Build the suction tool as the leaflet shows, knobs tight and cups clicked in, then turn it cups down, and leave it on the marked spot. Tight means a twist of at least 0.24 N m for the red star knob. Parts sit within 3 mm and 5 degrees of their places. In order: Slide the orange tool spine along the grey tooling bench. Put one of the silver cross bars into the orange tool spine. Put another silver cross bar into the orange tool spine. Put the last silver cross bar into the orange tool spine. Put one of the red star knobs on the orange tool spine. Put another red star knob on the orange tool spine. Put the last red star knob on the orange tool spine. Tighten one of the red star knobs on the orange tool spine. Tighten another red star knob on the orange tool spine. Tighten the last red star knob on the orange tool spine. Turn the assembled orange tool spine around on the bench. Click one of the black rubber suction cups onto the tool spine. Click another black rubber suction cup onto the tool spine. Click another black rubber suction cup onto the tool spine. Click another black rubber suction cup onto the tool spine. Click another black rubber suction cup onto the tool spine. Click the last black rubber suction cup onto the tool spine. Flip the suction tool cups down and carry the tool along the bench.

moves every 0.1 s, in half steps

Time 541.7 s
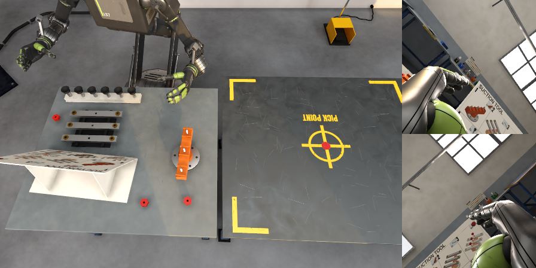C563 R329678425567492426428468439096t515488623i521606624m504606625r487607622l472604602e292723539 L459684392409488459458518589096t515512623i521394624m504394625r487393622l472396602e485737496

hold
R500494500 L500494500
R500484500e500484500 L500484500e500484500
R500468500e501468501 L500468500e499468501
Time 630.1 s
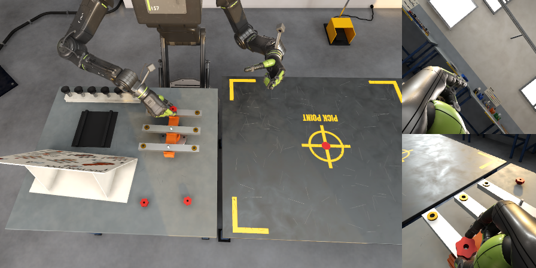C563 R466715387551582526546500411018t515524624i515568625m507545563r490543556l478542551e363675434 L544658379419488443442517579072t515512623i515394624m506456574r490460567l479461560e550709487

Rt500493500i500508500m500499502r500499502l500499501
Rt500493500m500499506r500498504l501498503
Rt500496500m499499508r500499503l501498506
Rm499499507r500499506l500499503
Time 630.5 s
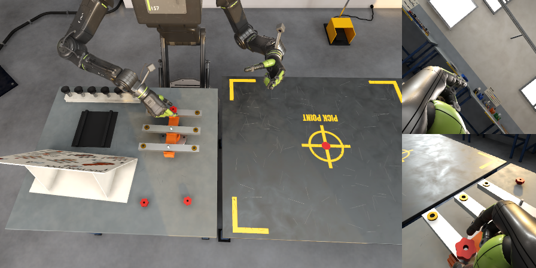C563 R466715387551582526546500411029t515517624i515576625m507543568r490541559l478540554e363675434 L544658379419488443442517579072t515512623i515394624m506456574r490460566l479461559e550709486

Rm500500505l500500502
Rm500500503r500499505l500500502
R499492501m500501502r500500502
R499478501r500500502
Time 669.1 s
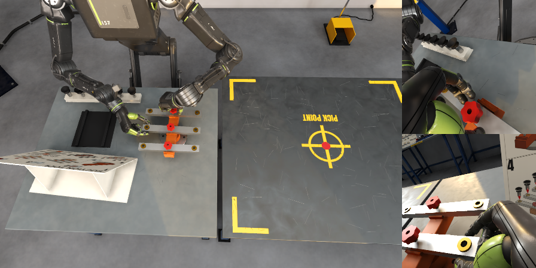C563 R438722368585553495494500400018t515523624i515568625m506544574r490540566l479539560e336707438 L465716387500600500583500444043t515482624i524424625m506424625r490460566l479461559e525682428

Ri500495500
Rt500501500i500498499
Rt501513497i502486496m500500499r500500499l500500499
Rt503527491i505474489m500500497r500500497l500500497
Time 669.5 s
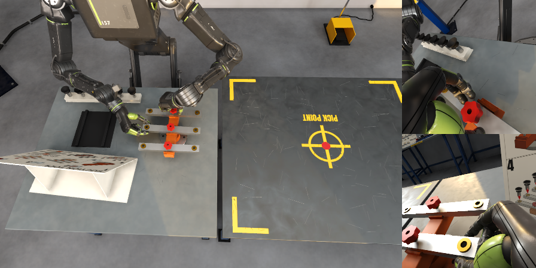C563 R438722368584553495494500400015t515525624i516565625m506544573r490540565l479539559e336707438 L465716387500600500583500444043t515482624i524424625m506424625r490460566l479461559e525682428

Rt504536486i506466484l501500497
Rt503534486m500500497r500500497
Rt503534486m500500497r500500497l501501497
Rm500500497
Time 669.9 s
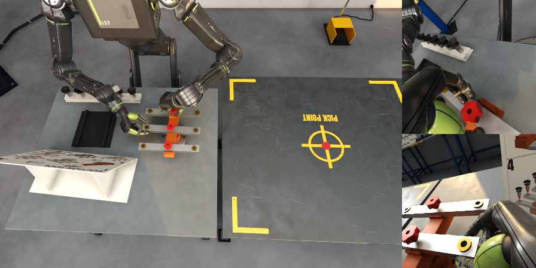C563 R438722368585553495494500400013t515526624i516564625m506544569r491540561l480540555e336707438 L465716387500600500583500444043t515482624i524424625m506424625r490460566l479461559e525682428

Rm500500497r499500497l500500498
Rm500500497r499500497l500500498
hold
Rm500500497r500501498l500501498
hold
L499498501500492500500
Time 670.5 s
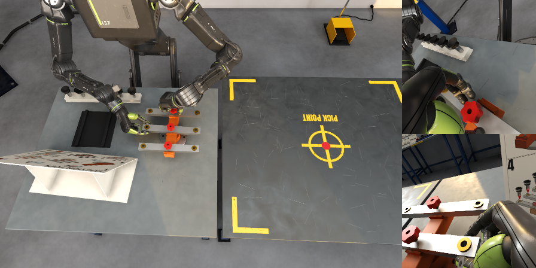C563 R438722368585553495494500400013t515526624i516564625m506544565r490541558l479540552e336707438 L465716387500600500583500444043t515482624i524424625m506424625r490460566l479461559e525682428

Rt504534486m500501498r500501499l500501499 L499498501500454500500
L500498503500412500500
L501498504500394500500
Rr500501499 L500498503500390500500t500495500i500505500m500505500
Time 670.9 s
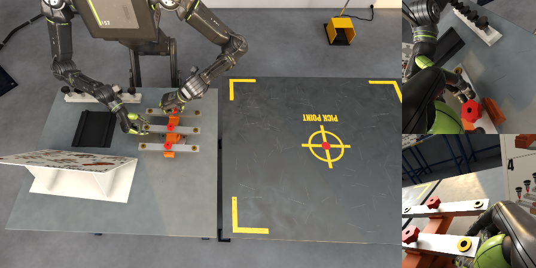C563 R438722368584553495494500400014t515526624i516565625m506545563r490542557l478541551e335707438 L465716387500600501600500495043t515482624i524424625m506424625r490460566l479461559e532680441

L499498501497392500500e533480575
L497496500497402500500i500505500m500505500
L497496500499432501500t500496500i500500499m500505500
L500496500499466501500i500499500m500499500
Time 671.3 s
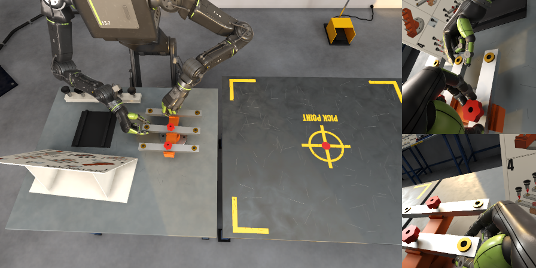C563 R438722368585553495494500400014t515526624i516564625m506545563r490542556l478541551e335707437 L465716387500600500581500559033t515477624i524428625m506430625r490460566l479461559e537677453

Lt500496500m500498500
L499498501500510500500t500496500m500498500
L497498500500550500500t500496500
L497498500500586497500t500496500e491498452
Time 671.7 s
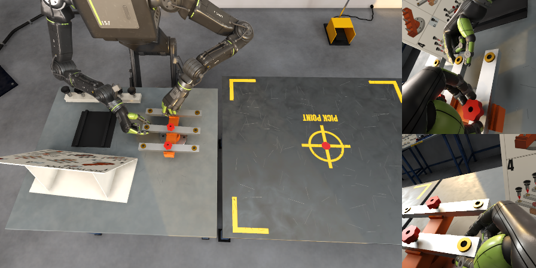C563 R438722368585553495494500400014t515526624i516564625m506545563r490542556l478541551e335707437 L465716387500600500587500550030t516473624i524427625m506428625r490460566l479461559e537676451

L497498500500600500500t499501500i500501500
L496498501501604501500t500495498i499505499m500504499r500500499
L497496503500604500500t501487496i499508498m500508497r500500497l500500497
L496496504500604500500t501481494i499510498m500510497
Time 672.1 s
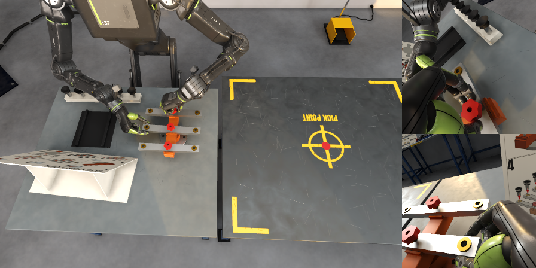C563 R438722367584553495494500400014t515526624i516564625m506545563r490542556l478541551e335707438 L465716387500600500597500476027t516471624i523429625m506430625r490460565l479461559e530679436

L496496504500606500500r500500497l501500497
L496496504500606500500r500500497l501499498e461480414
L496496504500604500500l501499498e476448414
L497496506499604499500t502481494r500500497l500500498e477434418
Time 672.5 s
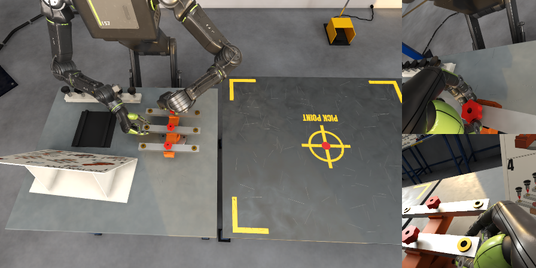C563 R438722367584553495494500400014t515526624i516564625m506545563r490542556l478541551e335707438 L465717386499600500551500414026t515472624i523431625m506431625r491460561l479460555e522675418

L497496506499602499500l500500498e471432424
L497496506500602497500m500506498r499500497l500500498e469428429
L497496506500604497500e463426435
L499496504499604499500r500499498l500499498e463420444
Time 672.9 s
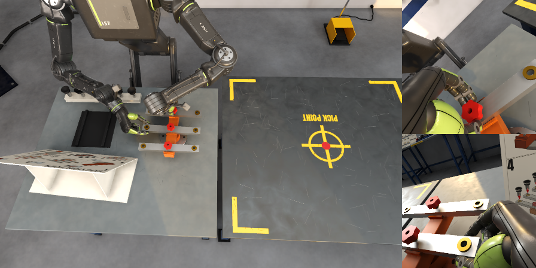C563 R438722367585553495494500400014t515526624i516564625m506545563r490542556l478541551e335707438 L464717386500600500475500403026t516472624i523431625m506432625r490460558l479460553e515660403

L499496504499604499500e464412451
L500496506499598499500t501485496i499505499m500505498r500499499e460416458
L501496504501564499500t500495499i500502500m500502500r499500500l500500501e470438473
L501496501501526499500t500501500i500499500m500499500r500501501l500501501
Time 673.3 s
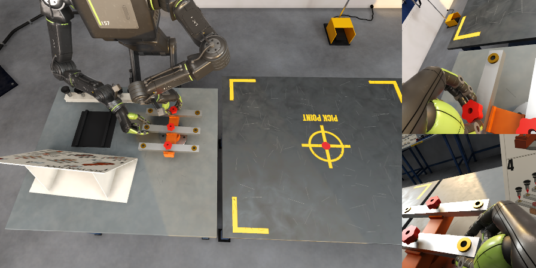C563 R438722368585553495494500400014t515526624i516564625m506545563r490542556l478541551e336707438 L465717387500600500421500439027t516472624i523430625m506431625r490459557l479459552e508643394

L500496503500504500500t500503500i500497500m500497500r500501501e496482496
L500498503499488501500t500504500i500495500m500495500e499486499
L499498501499452501500t499512500i500491500m500490500r500500503l501501503
L499498501500416500500t499512500i500494500m500493500r500500504
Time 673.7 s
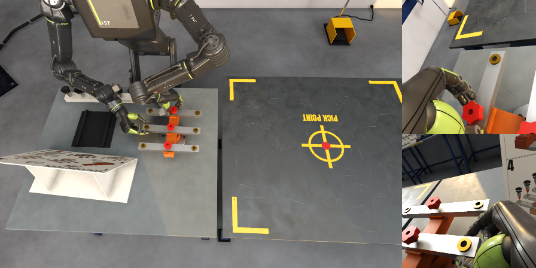C563 R438722368585553495494500400014t515526624i516564625m506545563r490542556l478541551e336707438 L465716387500600500430500429038t515478624i524425625m506426625r490460559l478460553e508641394

L499500501501400501500t500507500r500501503e534514522
L500498500500396503500m500499500r500499504l500500502
L500498500500396503500t500499500r500499504
L500498503500398503500l500500502
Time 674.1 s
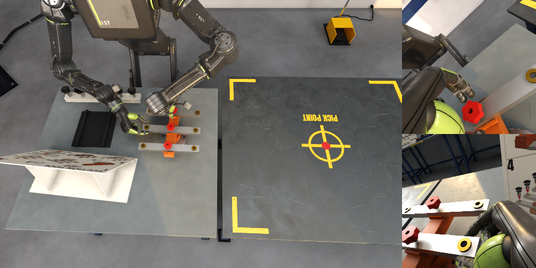C563 R438722368585553495494500400014t515526624i516564625m506545563r490542556l478541551e336707438 L465716387500600500490500401049t515486624i523422625m506421625r490460563l479461556e518644401

L500498503499398501500l500500502
L500496500500398500500r500500501
L500496500499398501500l500500502e558496566
L500498503499398501500
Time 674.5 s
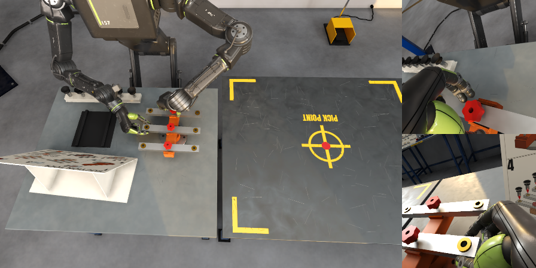C563 R438722368585553495494500400014t515526624i516564625m506545563r490542556l478541551e335707438 L465716387501600500562500422049t515485624i523422625m506421625r490460566l479461558e531645414

L500498503499398501500
L500498503499400501500e546490576
L500498503499404501500t500494500i500503500m500502500
Rt505534485i505468485r499501499 L499498501499412501500t500496500i500504500m500504500
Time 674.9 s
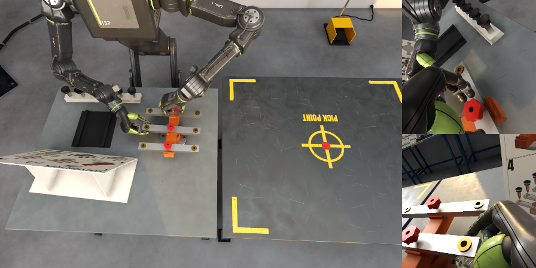C563 R438722368585553495494500400014t515526624i516564625m506545563r490542556l478541551e335707438 L465716387501600501600499496047t515484624i523422625m506422625r490460566l478461559e541643430

L497500503499422501500t500495500i500505500m500505500
L497498503499430501500t500496500i500505500m500505500
L496496504499434501500t500496500i500505500m500505500
L497496503499444501500t500496500i500505500m500505500
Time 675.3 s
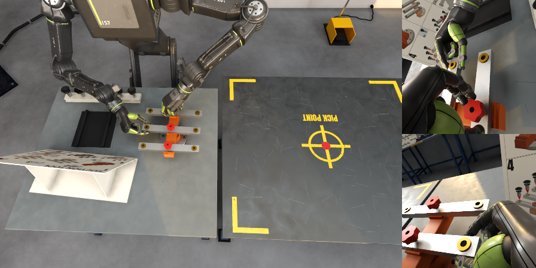C563 R438722368585553495494500400014t516527624i517565625m506545563r490543556l478542551e335707438 L465717387500600500587500549035t515478625i523428625m506428625r490460566l478461559e544642438

L497496503499464501500t500496500i500505500m500505500
L499498501500482500500t500496500i500505500m500505500
L499498501500496500500t500495500i500499500m500505500
L499500501499516499500t500501500i500499500m500505500
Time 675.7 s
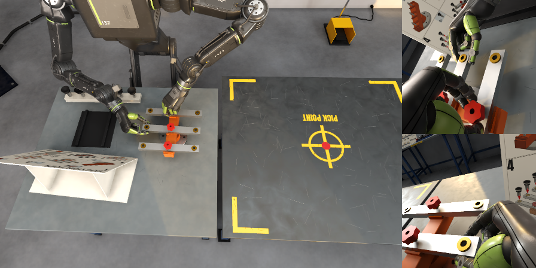C563 R438722368585553495494500400014t516527624i517565625m506545563r490543556l478542551e336707438 L465716387499600500578500563028t515475625i524432626m506434625r490460566l478461559e544643440

L500500503500540497500t500495499i500504499m500501499
L499498501501558499500t501487497i499509499m500504498r500500498l501500498
L499498501500564500500t501480494i499512497m500508496r500500497
L497498503500572500500i498513497m500509497l501500497
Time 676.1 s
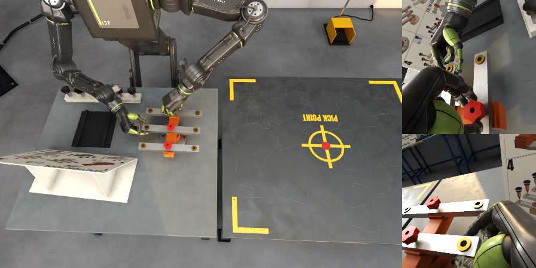C563 R438722367585553495494500400014t516527624i517565625m506545563r490543556l478542551e336707438 L465716387500600500596500530025t515473624i524431626m506434625r490460564l479461558e543642436

L497498503500580500500t502481494i498514496m500510497r500500497
L497498503500590500500r500500497l501500497
L499498504499598499500
L499498504500604497500r500500497l500500498e454510424
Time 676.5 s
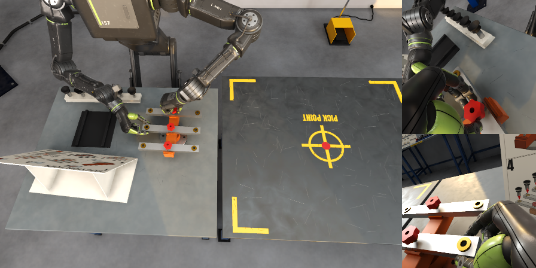C563 R438722368584553495494500400014t516527624i517565625m506545563r490543556l478542551e336707438 L465716387499600500593500464024t515472624i524431626m507435625r491460561l480461555e537645424

L499498504500604497500l500500498
L499498504500604497500r499500497e442504425
L499498504500604497500
L500498503500604497500r499499498l500499499e439496437
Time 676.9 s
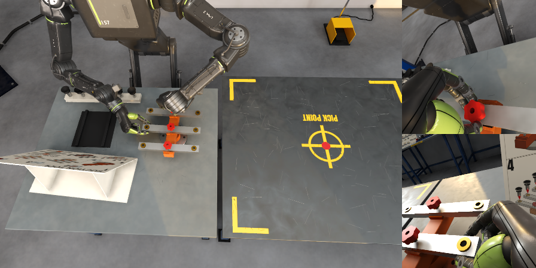C563 R438722368585553495494500400014t516526624i517565625m506545563r490543556l478542551e336706438 L464717387499600500540500409024t515473624i524432626m507435625r490460558l479461553e525646408

L500498503500604497500e438488441
L501498501499604499500e440486449
L501498501499604499500r500498499l500499499
L500498500499602499500e453490468
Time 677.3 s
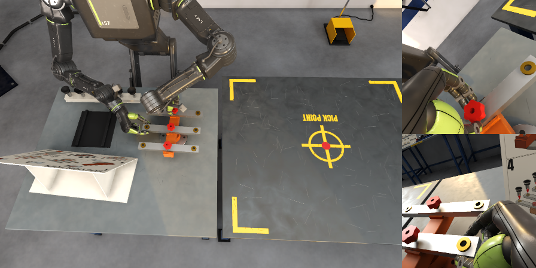C563 R438722368585553495494500400014t516526624i517565625m506545563r490543556l478542551e336707438 L465717387499600501463500407024t515473624i524432626m507435625r490459557l478460552e513644397

L499498499499602499500e457480472
L499498499499576499500
L497498497499534499500e484486490
R499498501500498500500 L497498497497508500500
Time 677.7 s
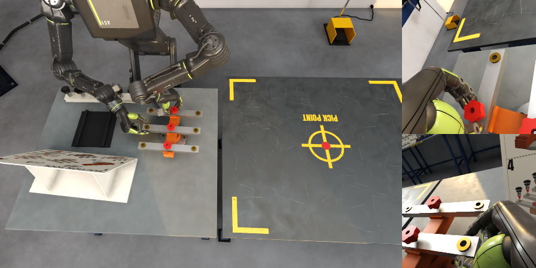C563 R438722368585553495494500400014t516526624i517565625m506545563r490543556l478542551e336707438 L465717388501600502421501439024t515473624i524432626m507435625r490458556l478459551e507641393

hold
L499498501500500500500
hold
hold
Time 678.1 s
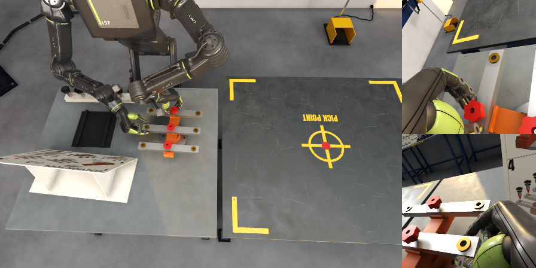C563 R438722368585553495494500400014t516526624i517565625m506545563r490543556l478542551e335706437 L465717387501600502420502440024t515473624i524432626m507435625r490458556l478459551e507640393

hold
hold
L499498501500500500500t504481494r500499499l500499500
hold
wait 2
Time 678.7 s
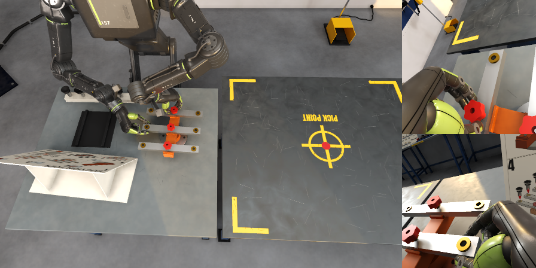C563 R438722368585553495494500400014t516526624i517565625m506545563r490543556l478542551e335707437 L465717388501600502420502441024t515473624i524432626m507435625r490457556l478458551e506640393

L499498499496500501500t502487497i499508498m499506498
L497498497496502501500t500497500i500502500m500501500
L497498497496498501500t500502500i500499500m500499500
L497498497497486503500t500504500i500497500m501497500
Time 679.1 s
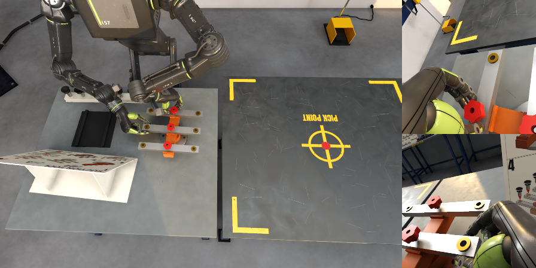C563 R438722368585553495494500400014t516526624i517565625m506545563r490543556l478542551e335707437 L465716387501600501420501440028t515474624i524430626m506433626r490457556l478458551e507640393

Rt505534486 L499498499499450501500t500507500i500494500m500492500r500501501l500501501
L499500499499414501500t500511500i500489499m500486499r500502504l501502503
L499500501499398501500t500508500i500492499m500487499l501503504e540508525
L500498503500396503500i500497500m500494500r500501507l501501505
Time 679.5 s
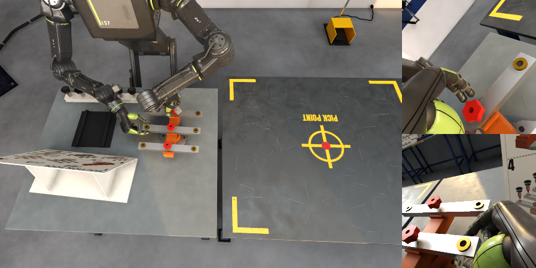C563 R438722368585553495494500400014t517526624i517565625m506545563r490543556l478542551e335707437 L465717387500600500470500405050t515484624i524420625m506419625r490459560l479461554e512642396

L499496501500396503500m500500501
L499498501499396501500i500501500m500502500r500501504l500500502e554508545
L499498501499398501500r500500502l500500502
L500498503500398503500r500500502e561498561
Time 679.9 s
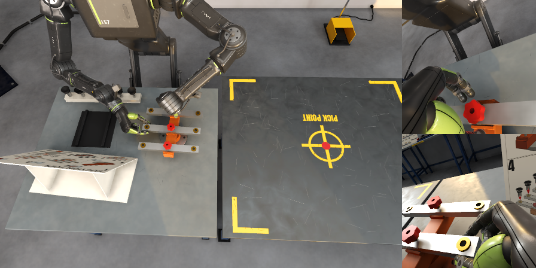C563 R438722368585553495494500400014t517526624i517565625m506545563r490543556l478542551e335706438 L465717387500600500545500411049t515485624i524421625m506421625r490460565l478461558e524644406

L500498503500396503500l500500502
L499496501499396501500
L499496501499398501500e554494579
L500498503499400501500t500497500i500503500m500503500
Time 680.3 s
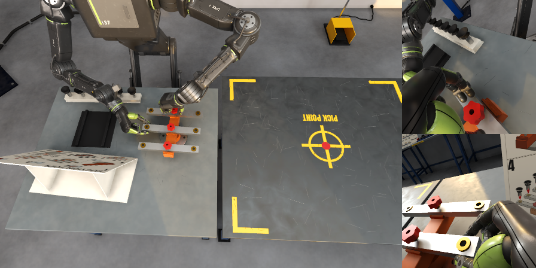C563 R438722368585553495494500400014t517526624i517565625m506545563r490543556l478542551e335706437 L465717387501600500595499469049t515485624i524421625m506421625r490460566l478461559e536643421

L500498503499406501500t500495500m500502500l501500500
L499498501499414501500t500498500m500503500
L499498501499422501500t500495500i500502500m500502500
L497498503499430501500i500504500m500504500
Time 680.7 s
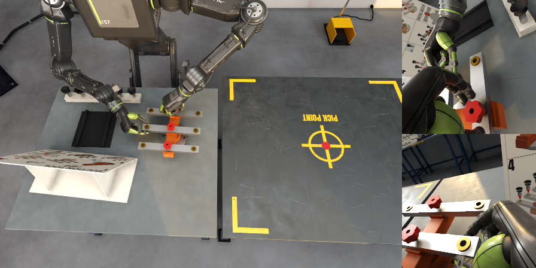C563 R438722368585553495494500400014t517526624i517565625m506545563r490543556l478542551e335706438 L465717387501600500595499531041t515480624i524425625m506424625r490460566l479461559e543642434

L496498504499436501500t500496500i500505500m500504500
L496496504499444501500t500496500i500505500m500504500
L499496501499460501500t500496500i500505500m500504500
L499498501500478500500t500496500i500505500m500504500
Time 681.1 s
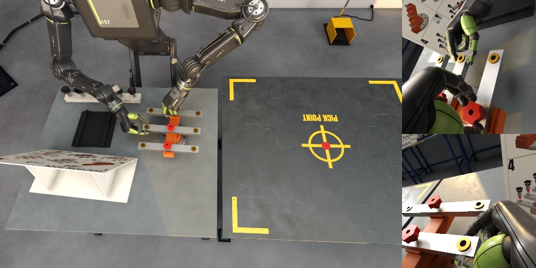C563 R438722368585553495494500400014t517526624i517565625m506545563r490543556l478542551e335706437 L465717387500600500578500562031t515476624i524431625m506430625r490460566l479461559e544642439

L499498501500494500500t500501500i500505500m500504500
L499498501500512500500i500505500m500504500
L499498501500536500500i500499500m500504501
L499498501499554499500m500504501
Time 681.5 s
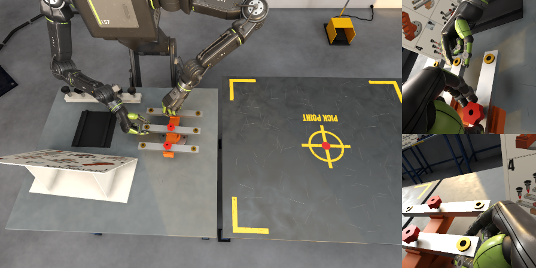C563 R438722368585553495494500400014t517526624i517565625m506545563r490543556l478542551e335706437 L465717387500600500588500548029t515477624i524432626m506434626r490460566l479461559e544642438

L499498501499560499500t500496499i499503499m500501499
L497498503501568499500t501489498i499508499m500503498r500500498l500500499
L496498504501576499500t501485497i499510498m500505497r500500497l500500497
L496498504500582500500
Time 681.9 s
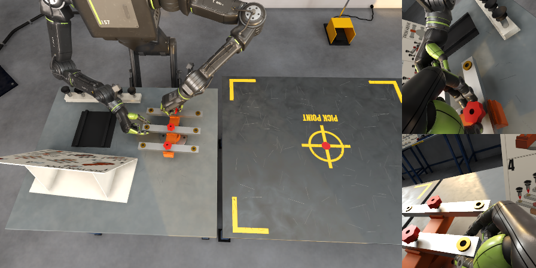C563 R438722368585553495494500400014t517526624i517565625m506545563r490543556l478542551e335706437 L465717387500600500600500498025t514474624i524433626m506435625r490460564l479461557e541642431

L496498504500592500500i499510497r500500497l501500497e466506432
L496498504500600500500t502487497r500500497
L497496503500604500500i499509498l501499498
L497496503499604499500r500500497l500500498
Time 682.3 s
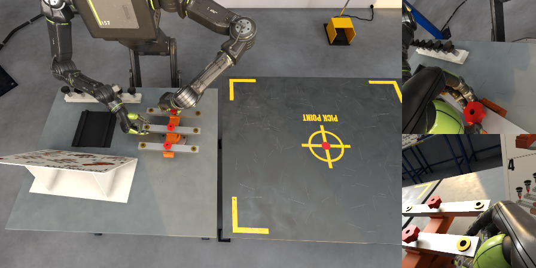C563 R438722368585553495494500400014t517526624i517565625m506545563r490543556l478542551e335707437 L465717387499600500571501430025t514475624i524434626m506436624r490460561l479460555e533644416

L499498504500604497500l500500498e437502427
L499498504500604497500t502486497r500499497l500500498
L499498501500604497500t502487497l500499498e436494439
L499498501499604499500m500504499e442480448
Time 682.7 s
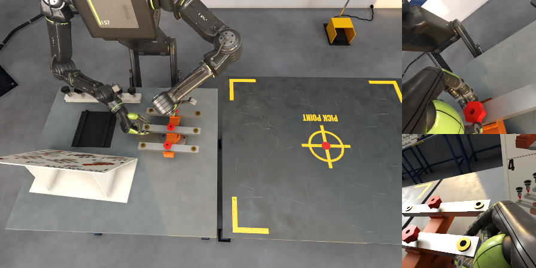C563 R438722368585553495494500400014t517526624i517565625m506545563r490543556l478542551e335706438 L465717387499600501500501400025t515474624i524433626m506436624r491459558l479460552e520644402

L499498501499602499500t502485496i498511497m500505498r499499498
L499498501499604499500t502484495i498512496m500506498l500499499
Rt503534486 L499498499499604499500t502482495i498513496m500507498r499499499e457486472
L499498499499590499500t501488497i499509497m500505498r500499500
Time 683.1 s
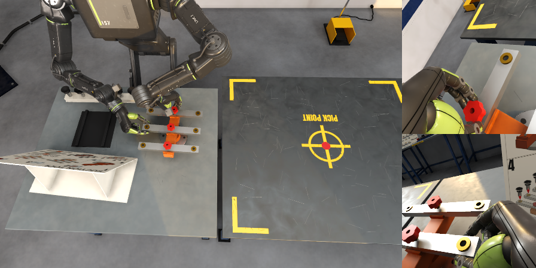C563 R438722368585553495494500400014t517526624i517565625m506545563r490543556l478542551e335707437 L465717387500600501430501428024t515473624i524433626m506435625r490458556l478458551e509641395

L499498499499556499500t500498500i500502500m500501500r500500501l500501500
L497498497497522500500t500502500i500499500m500499500l500501501
L497498497497502500500t500504500i500497500m500497500
L499498499497480500500t500507500i499493499m500493499r500501501l501500501
